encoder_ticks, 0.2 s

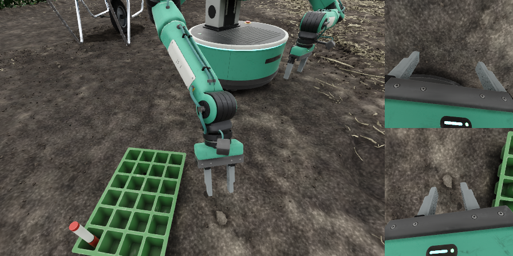R joints 37 60 -58 56 61 -37 -151, 620 -715 118, 43 -25 -87, -46 -89 3, 44. L joints 44 13 -79 101 46 -97 81, 421 -44 168, 0 0 -100, 0 -100 0, 110. Torso joints 70. Camera 764 -905 533, -60 44 -67, 61 80 -2
2472,2735,1394,2681,2746,1623,327,44,2549,2192,1153,3196,2570,948,2969,110,70

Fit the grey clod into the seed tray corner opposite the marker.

2472,2740,1396,2689,2746,1618,329,44,2552,2192,1156,3200,2573,943,2971,110,44
